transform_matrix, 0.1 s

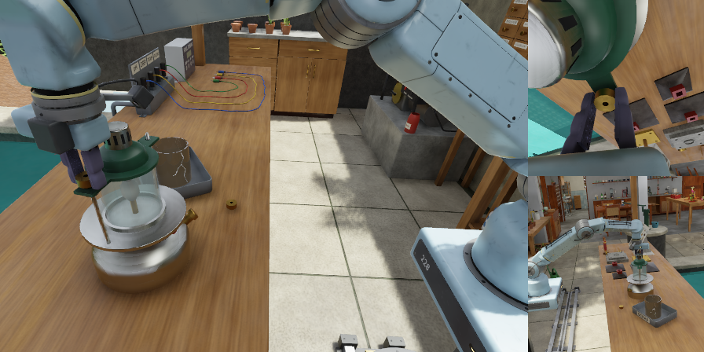R 722 23 234, 0 0 -100, -95 31 0, 23. Base. Camera 504 343 460, -1 -84 -55, -100 -2 5
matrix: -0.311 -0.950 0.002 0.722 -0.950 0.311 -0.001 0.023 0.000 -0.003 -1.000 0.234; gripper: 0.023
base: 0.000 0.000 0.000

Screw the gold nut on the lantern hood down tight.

matrix: -0.690 -0.724 0.002 0.725 -0.724 0.690 -0.002 0.028 0.000 -0.003 -1.000 0.234; gripper: 0.014
